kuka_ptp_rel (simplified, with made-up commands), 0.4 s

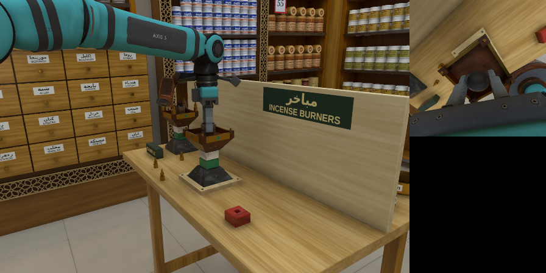R joints -2 8 90 0 81 -141, 744 25 180, 0 0 -100, -61 -80 0, 43. Camera 110 -587 395, 68 68 -27, 70 -72 -3

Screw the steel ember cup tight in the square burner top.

PTP_REL {A1 0.02, A2 -0.11, A3 0.24, A4 -0.11, A5 -0.33, A6 45.80}
GRIP(32.7)
